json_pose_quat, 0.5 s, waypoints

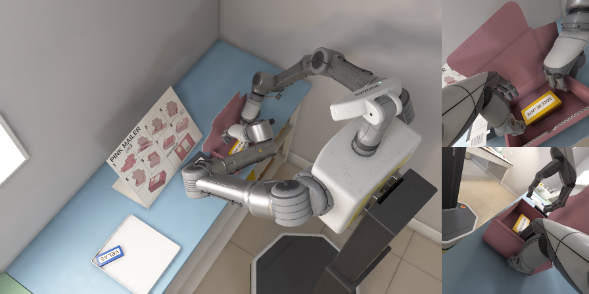R 600 -156 805, -2 7 -100, -30 95 8, 5, tips 16 37 134, 25 58 135, 7 57 135, -11 56 132. L 544 -20 900, 0 0 -100, -98 -20 0, 57, tips 13 -15 134, 25 -87 135, 6 -87 135, -11 -88 132. Base. Camera -158 733 2527, 38 -36 -85, -68 -74 1
{"right": {"position": [0.600, -0.156, 0.805], "rotation": [0.005, 0.155, -0.987, -0.038], "gripper": 0.005, "thumb": [0.016, 0.037, 0.134], "index": [0.025, 0.058, 0.135], "middle": [0.007, 0.057, 0.135], "ring": [-0.011, 0.056, 0.132]}, "left": {"position": [0.544, -0.020, 0.900], "rotation": [0.002, -0.775, 0.632, 0.001], "gripper": 0.057, "thumb": [0.013, -0.015, 0.134], "index": [0.025, -0.087, 0.135], "middle": [0.006, -0.087, 0.135], "ring": [-0.011, -0.088, 0.132]}, "base": [0.000, 0.000, 0.000]}

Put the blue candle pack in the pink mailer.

{"right": {"position": [0.600, -0.155, 0.806], "rotation": [0.005, 0.155, -0.987, -0.037], "gripper": 0.000, "thumb": [0.010, 0.056, 0.127], "index": [0.023, 0.047, 0.131], "middle": [0.006, 0.053, 0.134], "ring": [-0.011, 0.052, 0.131]}, "left": {"position": [0.509, 0.098, 0.911], "rotation": [0.001, -0.746, 0.666, 0.002], "index": [0.025, -0.088, 0.135], "middle": [0.006, -0.087, 0.136], "ring": [-0.011, -0.087, 0.132]}}
